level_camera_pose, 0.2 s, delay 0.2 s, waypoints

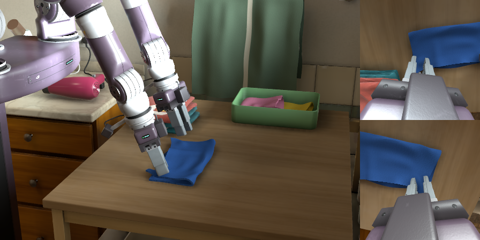R -49 547 1163, 34 94 3, 10 0 -99, 20. L 5 518 1344, 33 94 -7, -53 12 -84, 21. Base. Camera 1383, 0 34 94, 100 1 0
R488637541534594503510500401020 L501629586533594493447512416021 B500500500

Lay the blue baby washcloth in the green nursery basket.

R488637539534594503510500401030 L502627585530595493448510415025
